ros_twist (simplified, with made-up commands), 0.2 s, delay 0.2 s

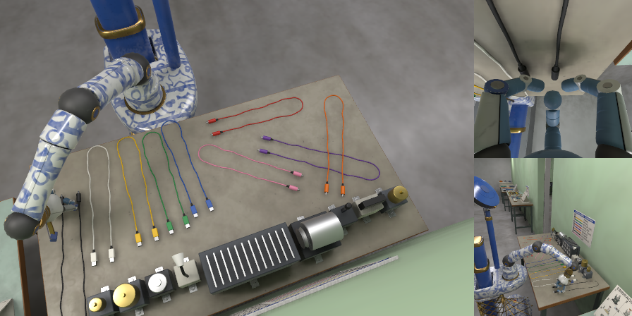R 392 -344 36, -54 4 -84, -49 -83 27, 29, tips 0 -23 133, 20 11 133, 18 -11 96. Base. Camera 866 69 1086, -37 15 -92, 33 94 2

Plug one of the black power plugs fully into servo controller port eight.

twist: {linear: {x: -0.011, y: -0.004, z: -0.057}, angular: {x: 0.00, y: 0.00, z: 0.00}}
gripper: {position: 0.028}
thumb: {thumb_x: 0.000, thumb_y: 0.000, thumb_z: 0.000}
index: {index_x: 0.000, index_y: 0.000, index_z: 0.000}
middle: {middle_x: 0.000, middle_y: 0.000, middle_z: 0.000}
cmd_vel: {linear: {x: 0.000, y: 0.000}, angular: {z: 0.00}}
